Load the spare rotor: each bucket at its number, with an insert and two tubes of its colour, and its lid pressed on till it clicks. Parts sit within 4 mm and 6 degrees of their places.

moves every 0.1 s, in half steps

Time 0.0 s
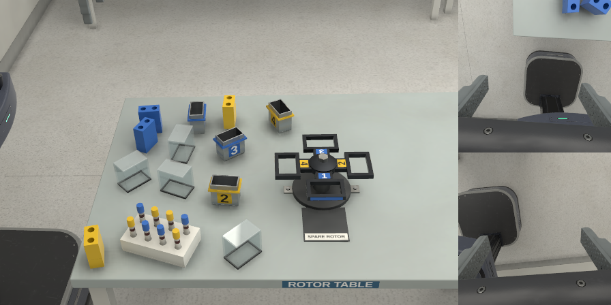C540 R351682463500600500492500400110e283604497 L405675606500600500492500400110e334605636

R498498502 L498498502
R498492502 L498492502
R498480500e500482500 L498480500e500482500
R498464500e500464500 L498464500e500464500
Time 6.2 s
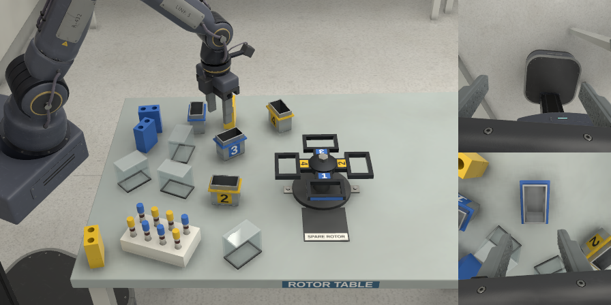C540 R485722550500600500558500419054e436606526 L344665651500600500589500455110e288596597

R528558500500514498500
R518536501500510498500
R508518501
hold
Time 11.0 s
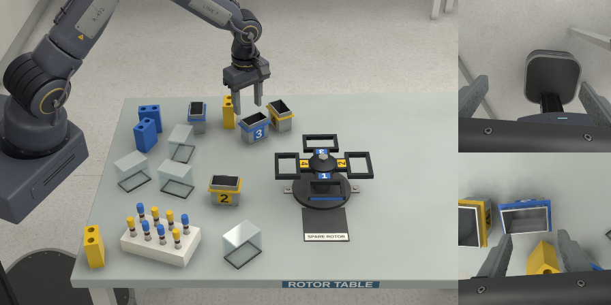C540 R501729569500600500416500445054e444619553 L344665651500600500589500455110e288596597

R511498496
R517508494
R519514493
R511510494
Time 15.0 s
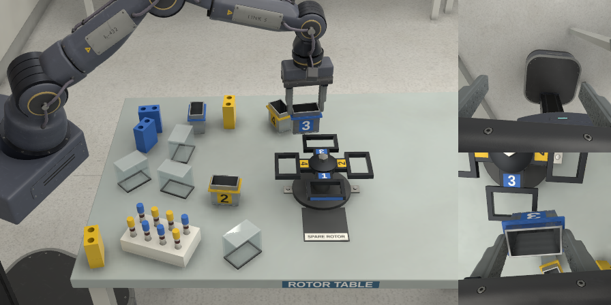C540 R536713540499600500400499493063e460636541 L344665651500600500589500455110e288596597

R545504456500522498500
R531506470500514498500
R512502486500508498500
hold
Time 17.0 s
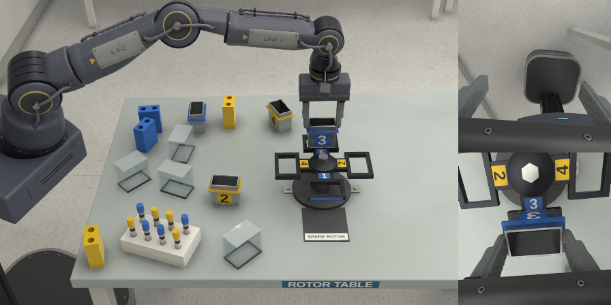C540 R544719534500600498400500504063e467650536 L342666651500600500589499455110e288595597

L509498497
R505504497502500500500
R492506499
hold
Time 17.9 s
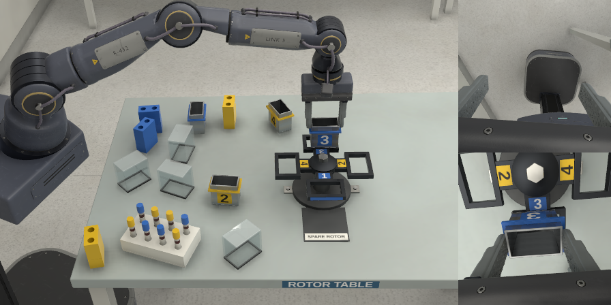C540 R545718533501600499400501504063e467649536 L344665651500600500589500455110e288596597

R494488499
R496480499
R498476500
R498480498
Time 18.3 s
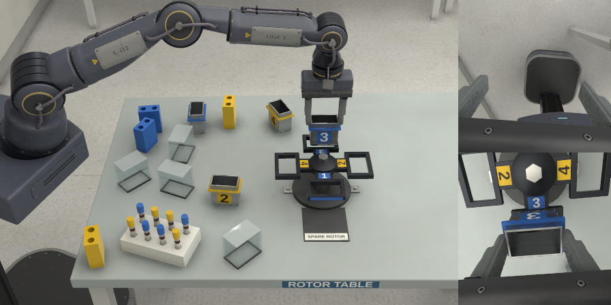C540 R545716533500600499400500504063e467649536 L344665651500600500589500455110e288596597

hold
R496494499
hold
hold
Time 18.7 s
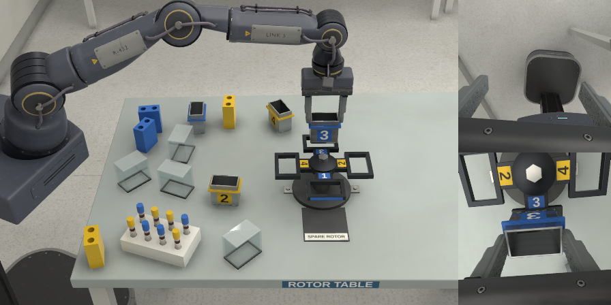C540 R545715533500600499400500504063e467648535 L344665651500600500589500455110e288596597

hold
R492504497504500501500
R488510496506498501500
R490518498
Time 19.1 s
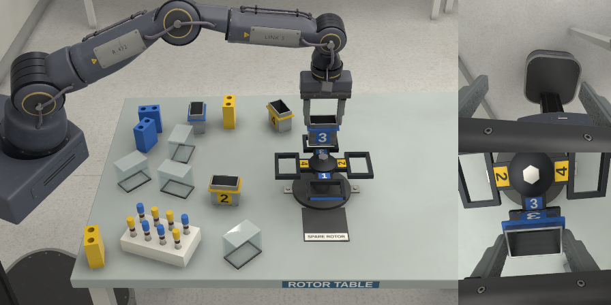C540 R544716533499600501400499503063e466647535 L344665651500600500589500455110e288596597

R494522501502500498500
R496528499
R496530499
R496544499
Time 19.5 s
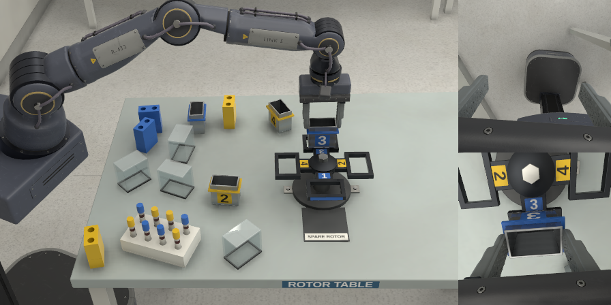C540 R544718533500600501400500504063e467647535 L343665651500600500589500455110e288596597

R494556499
R494570497
R494582497
R494588497
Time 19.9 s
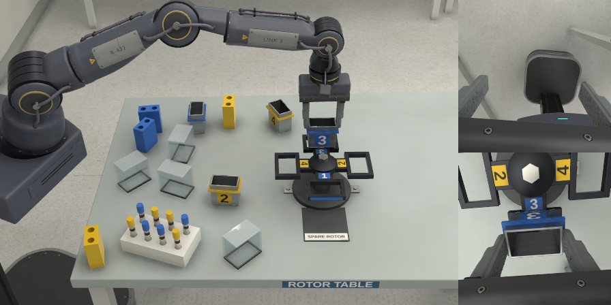C540 R544718533501600500400501504063e467649535 L342666651500600500589499455110e288595597

R505504497500500500500
L509498497
hold
hold
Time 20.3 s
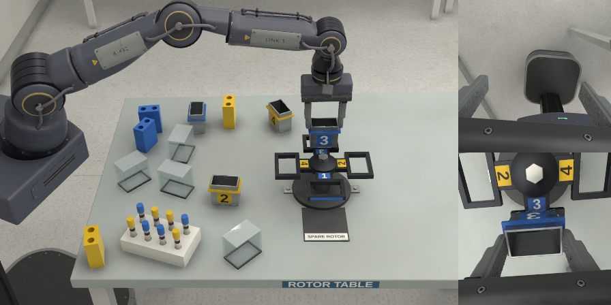C540 R545718533501600500400501504063e467648535 L344666651500600500589500455110e288596597

hold
R498502500
R498500500
R498498500
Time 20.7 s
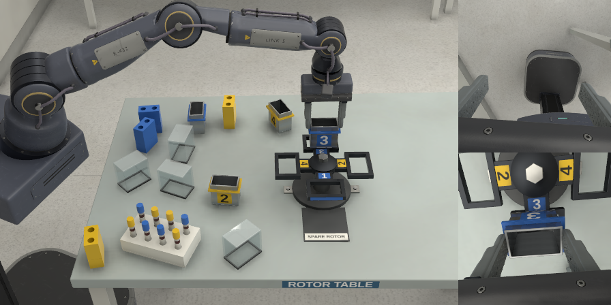C540 R545718533500600500400500504063e467649535 L344666651500600500589500455110e288596597

R498494500
R498488500
R498480500
R496476497
R496478497
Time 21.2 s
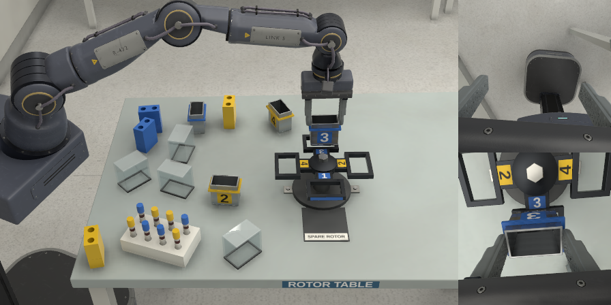C540 R545716533501600500400501504063e467647535 L344666651500600500589500455110e288596597

hold
hold
hold
hold
hold
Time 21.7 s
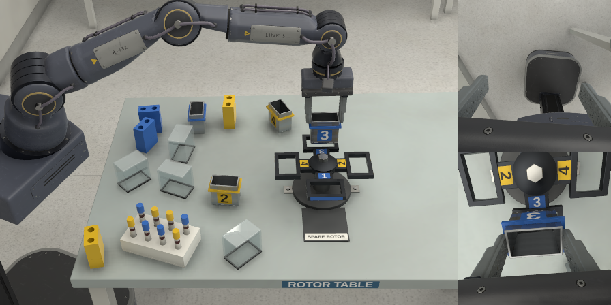C540 R545715533501600500400501504063e467647535 L344666651500600500589500455110e288596597

R492508499504500501500
R488518500506500503500
R490526498
R494530499
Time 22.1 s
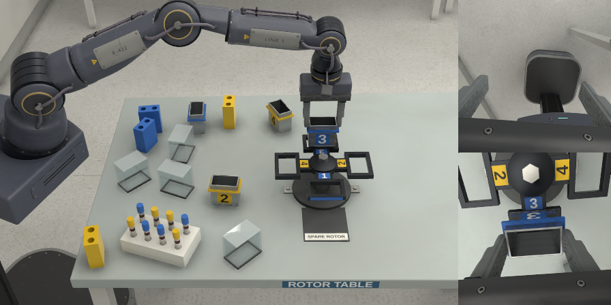C540 R544718533499600503400499504063e467647535 L344666651500600500589500455110e288596597

R496532499
R498548500
R498564500
R498578500
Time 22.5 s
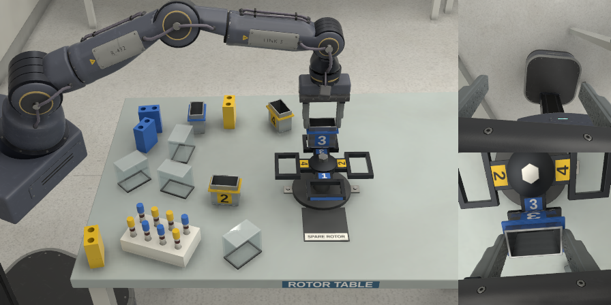C540 R544718533500600501400500504063e467649535 L343666651500600500589500455110e288595597

R498588498
R507506497500500500500
hold
R504506499502500500500
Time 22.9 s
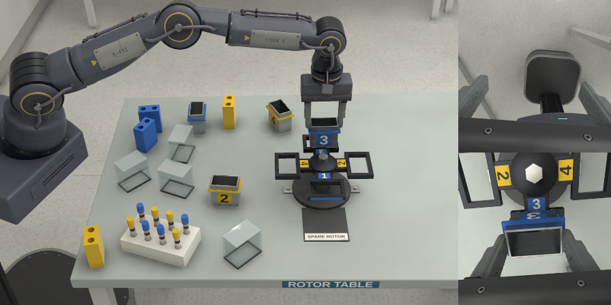C540 R545718533500600500400500504063e467649535 L344666651500600500589500455110e288596597

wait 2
R498504500
R498502500
R498500500
R496498499
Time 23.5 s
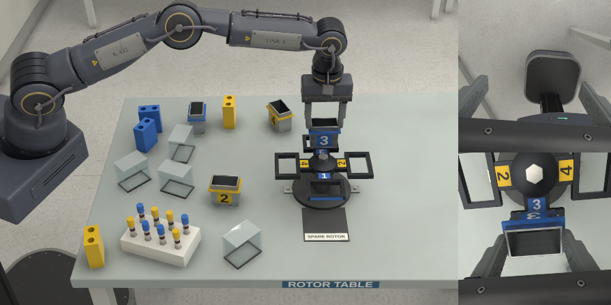C540 R545718533500600501400500504063e467649535 L344666651500600500589500455110e288596597

R496494499
R496482499
R495474503
R495474509502500500500
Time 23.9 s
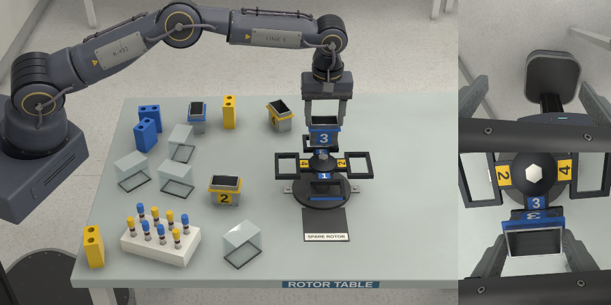C540 R545716533500600501400500504063e467648535 L344666651500600500589500455110e288596597

R492484513
R492494513502502500500
R493500509502502500500
hold
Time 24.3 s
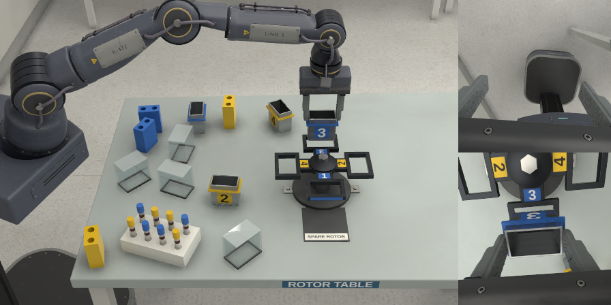C540 R544715536499600502400499505063e466646536 L344666651500600500589500455110e288596597

hold
hold
R498506498
R498516498500498498500
R496524497
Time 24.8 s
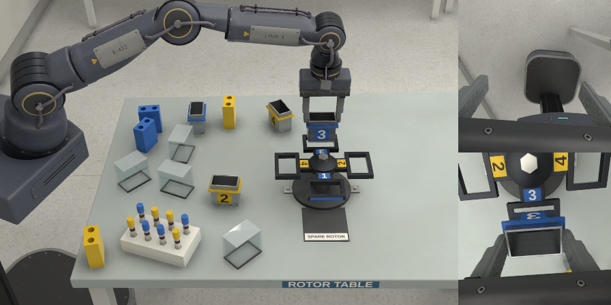C540 R544717536500600503400500504063e466647536 L344666651500600500589500455110e288596597

R496526499
R496532499
R498534500
R498532500
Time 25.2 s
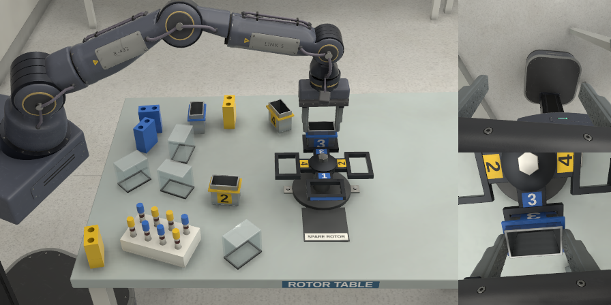C540 R544724536500600503400500504063e467649536 L344666651500600500589500455110e288596597

R496532499
R496526497
R498518498
R498508500
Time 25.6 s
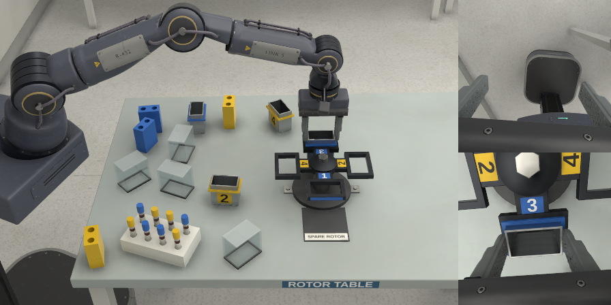C540 R544730536500600503400500504063e468652536 L344666651500600500589500455110e288596597

hold
hold
R496498499500500500500
R496500499500500500511
hold
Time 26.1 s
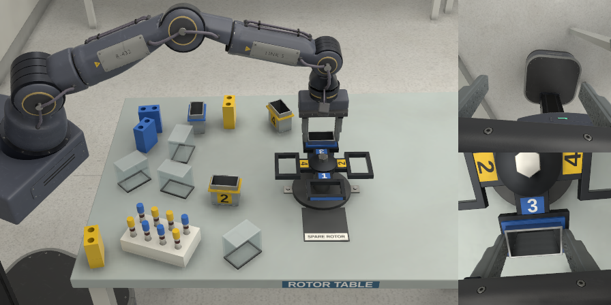C540 R544731536500600502400500504063e468652537 L344666651500600500589500455110e288596597

hold
hold
hold
hold
R498484500
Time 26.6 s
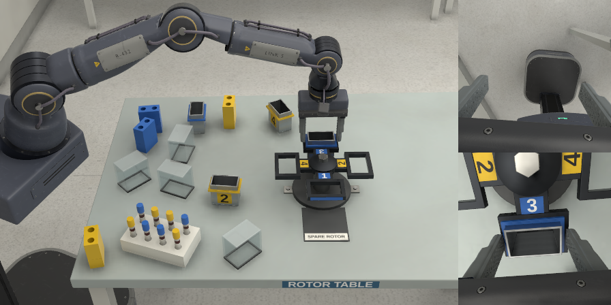C540 R544731536500600502400500504074e468652537 L344666651500600500589500455110e288596597

R496468501500500500480
R490460515500496500500
R481464532500490500500
R471476556498484500500 L496500499
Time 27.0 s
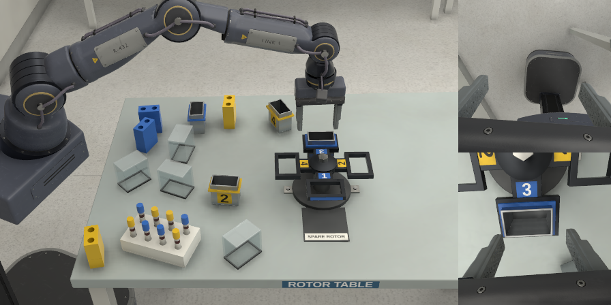C540 R541724541500600502400500499070e466647539 L344666651500600500589500455110e288596597

R463490571498480500500
R457500584498474502500
R454506588500474500500
R454514592500474500500
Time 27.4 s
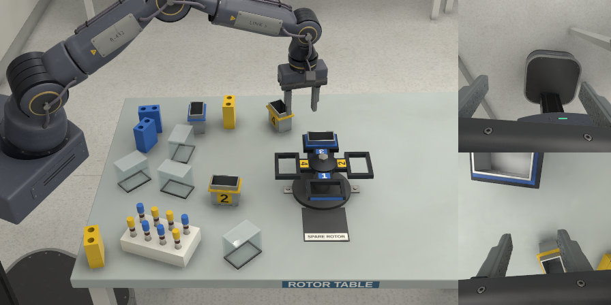C540 R532725559499600501402500481054e460640548 L344666651500600500589500455110e288596597

R454518588498474500500
R457524584498474500500
R460524577500476500500
R469520558500482500500
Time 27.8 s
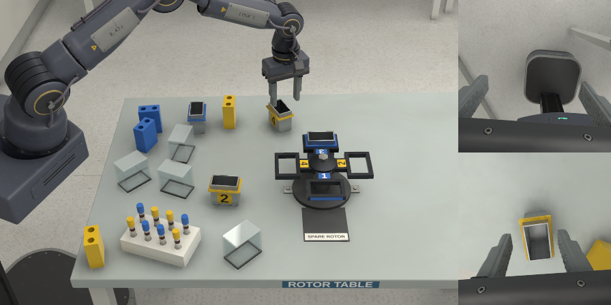C540 R524730577499600500407499463054e456638557 L344666651500600500589500455110e288596597

R478512539500490500500
R489504519500496500500
hold
hold
R498498498
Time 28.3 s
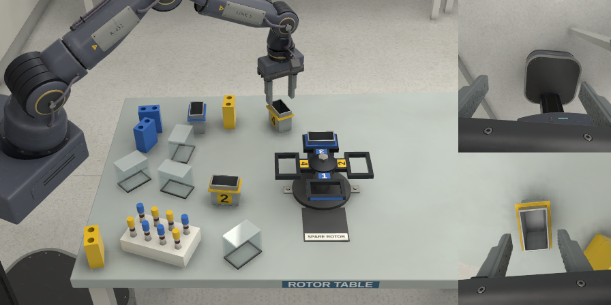C540 R522731581499600500408499460054e455639560 L344666651500600500589500455110e288596597

R498500498
R498514500500500498500
R496530501
R496536501
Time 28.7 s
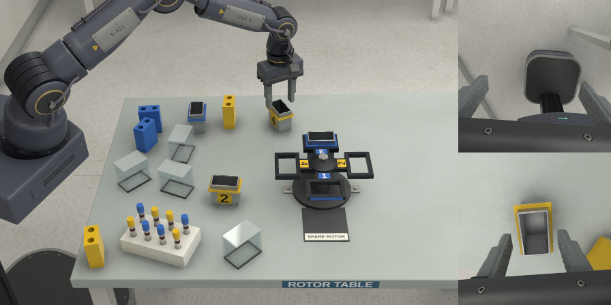C540 R522736581500600500408500460054e455640560 L344666651500600500589500455110e288596597

R498532500
R498518498
hold
hold
